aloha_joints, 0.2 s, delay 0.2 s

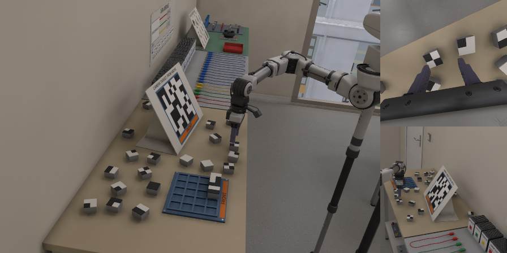R joints 54 96 -96 103 94 -83 -110, 741 -22 82, 0 0 -100, 35 93 0, 60. Torso joints 683. Base. Camera 1043 1294 818, -7 -88 -47, -100 4 7
[0.940, 1.667, -1.667, 1.804, 1.642, -1.456, -1.923, 0.54, 0.683, 0.000, 0.000, 0.000]

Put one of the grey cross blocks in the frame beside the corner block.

[1.005, 1.668, -1.685, 1.834, 1.636, -1.444, -2.126, 0.54, 0.679, 0.000, 0.000, 0.000]
